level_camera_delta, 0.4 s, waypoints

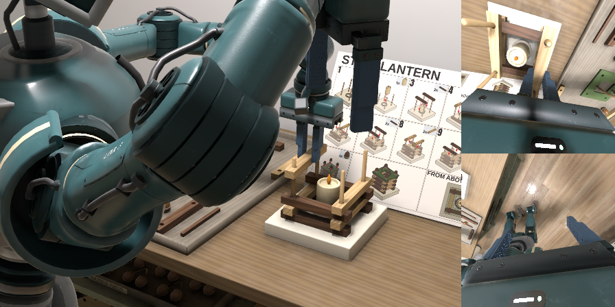R 106 293 728, 0 100 0, 26 0 -96, 110. L 146 655 1335, -1 100 0, -84 -1 53, 19. Base. Camera 799, 0 44 90, 100 1 0

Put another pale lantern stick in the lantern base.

R500500500 L500548500500500500481 B500500500
